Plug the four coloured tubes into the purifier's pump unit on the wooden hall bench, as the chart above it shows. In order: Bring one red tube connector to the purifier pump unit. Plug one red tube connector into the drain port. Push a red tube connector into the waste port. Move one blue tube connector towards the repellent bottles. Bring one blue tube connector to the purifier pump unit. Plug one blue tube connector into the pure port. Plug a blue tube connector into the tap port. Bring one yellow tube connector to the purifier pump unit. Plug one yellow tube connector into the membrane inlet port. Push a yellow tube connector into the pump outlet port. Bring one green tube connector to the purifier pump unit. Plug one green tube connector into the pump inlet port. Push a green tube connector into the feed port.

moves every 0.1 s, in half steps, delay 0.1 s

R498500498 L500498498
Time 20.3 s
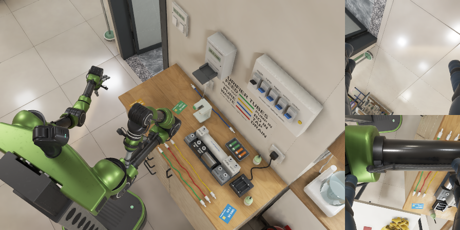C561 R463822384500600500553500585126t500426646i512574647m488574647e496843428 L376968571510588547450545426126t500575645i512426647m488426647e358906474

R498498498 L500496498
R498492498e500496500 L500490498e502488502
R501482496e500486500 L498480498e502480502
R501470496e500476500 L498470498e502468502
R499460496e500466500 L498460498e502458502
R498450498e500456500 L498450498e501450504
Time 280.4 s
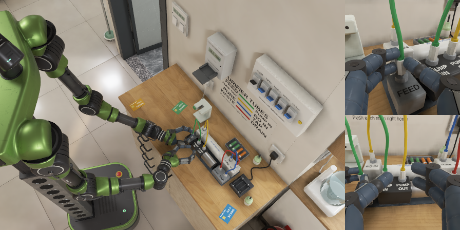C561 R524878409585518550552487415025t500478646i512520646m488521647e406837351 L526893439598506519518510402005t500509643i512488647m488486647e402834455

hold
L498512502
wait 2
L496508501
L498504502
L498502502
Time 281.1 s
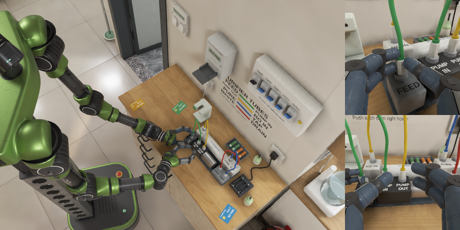C561 R524878409585518550552487415025t500478646i512520646m488521647e406837351 L526894439598507519518510402005t500509643i512488647m488486647e402834455

L498500502
L498498502
L498496502
hold
L498496502
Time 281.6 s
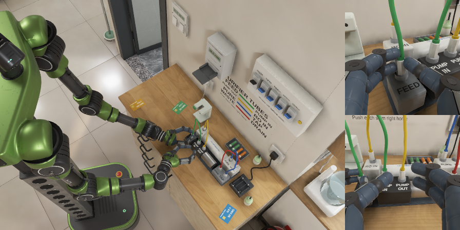C561 R524878409585518550552488415025t500478646i512520646m488521647e406837351 L526894439598508519518510402005t500509643i512489647m488486647e401834455

hold
hold
hold
R489486488497488506500t500493500i500508500m500507500 L498498502t500476486i500522489m500524488
R481476477496478512500 L498502502t500492495i500507495m500509494
R476466467494470515500 Lt500512501i500490499m500492499
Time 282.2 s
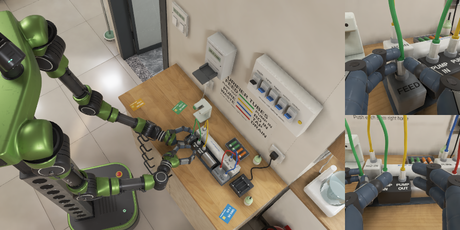C561 R523877408582520553556488418034t500474646i512525646m488525647e406837350 L526894439598508519518510402005t500510643i512488646m488486647e401834455

R473466464493466519500 Lt500519502i500484500m500486500
R473464462491464519500 L490500499t500521503i500482501m500484501
R473464460491464519500 L480492495t500513502i500489501m500489501
R473464460493464519500 L457478490t500504500i500496500m500496500
R473464460493464519500 L435462487
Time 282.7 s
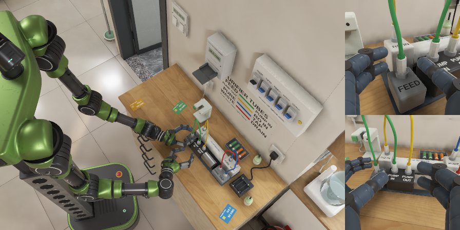C561 R518870401564532569575493434040t500471646i512528646m488528647e409837350 L524894438598508519518510402041t500530645i512471647m488472647e398835455

R473462462493464519500 L415440486500500502500t500499500
R475462464491464519500 L405424487497500504500
R479472475494474513500 L409418498493502509500
L418416507490502515500
R495494495 L433424517487500520500
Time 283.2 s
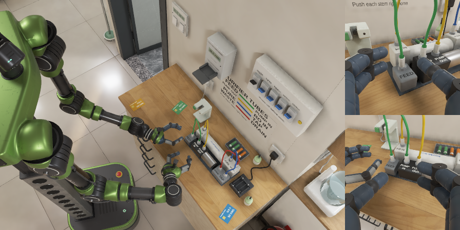C561 R513865395545541579587499451040t500471646i512528646m488528647e417836349 L507881436597514518517508402040t500529645i512472646m488472647e372837459

L442430522486496526500
L448436525486494530500
L446432529485494534500
L445434533485494536500
L458452527488494527500
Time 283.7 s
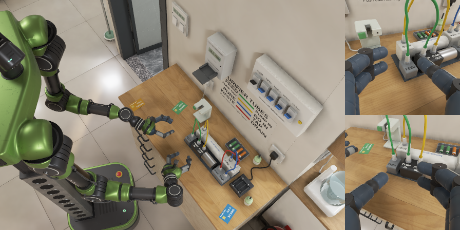C561 R513864395544542579587500451040t500471646i512528646m488528647e417836349 L496867441592535517517501402040t500529645i512472646m488472647e357834461

L474474517
hold
L495496503
hold
hold
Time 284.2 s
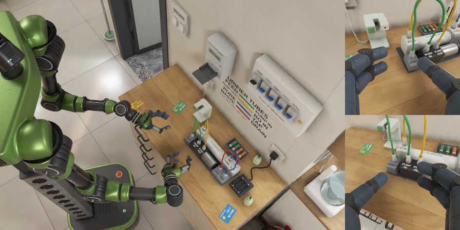C561 R513864395544542579587500451040t500471646i512528646m488528647e418836349 L493864443589542517519500402040t500529645i512472646m488472647e354834461

hold
hold
R496498499
hold
R496498499
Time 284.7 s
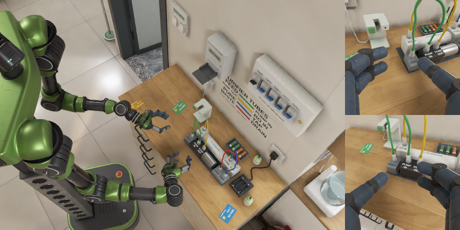C561 R513864395544542579587499451040t500471646i512528646m488528647e417836349 L493864443589541517519500402040t500529645i512472646m488472647e354834461

hold
hold
hold
hold
hold
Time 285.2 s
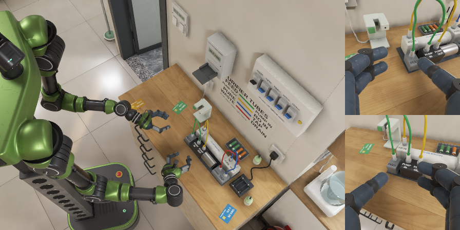C561 R513864394544542579587500451040t500471646i512528646m488528647e417836349 L493864443589542517519500402040t500529645i512472646m488472647e354834461

done
